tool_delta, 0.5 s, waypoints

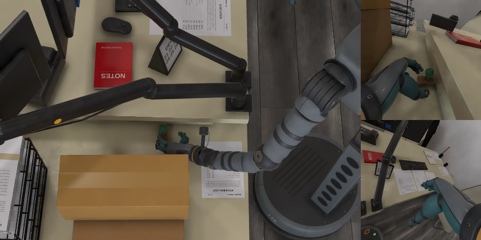R 300 1446 1066, 0 100 0, -69 0 73, 96, tips 15 -12 123, 21 106 124, 4 106 125, -13 107 122, -28 104 102. L -13 1948 803, -21 64 74, 97 3 25, 55, tips 15 -13 124, 24 -83 126, 6 -83 125, -10 -40 65, -21 -39 59. Camera 2008, 1 91 41, 100 -1 0

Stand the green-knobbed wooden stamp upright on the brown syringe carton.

R500500500500500500500 L505502525499502498489t500492499i500504499m500505499r500500498l500500498
